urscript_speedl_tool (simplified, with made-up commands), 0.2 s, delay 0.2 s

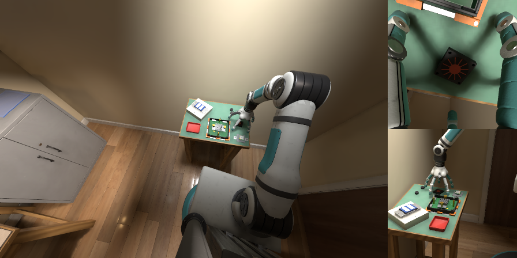R 350 801 534, 0 100 1, 75 -1 67, 158, tips 0 -92 147, 86 -28 146, 53 72 147, -53 73 146, -86 -28 146. Camera 834, 0 86 51, 100 0 0

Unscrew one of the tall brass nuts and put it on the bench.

speedl(in_tool([0.001, -0.007, -0.017, 0.00, -0.01, 0.09]), a=5)
rq_move(21)
set_thumb([0.000, 0.035, 0.001])
set_index([-0.030, 0.011, 0.001])
set_middle([-0.022, -0.028, 0.000])
set_ring([0.022, -0.028, 0.000])
set_little([0.034, 0.011, 0.001])
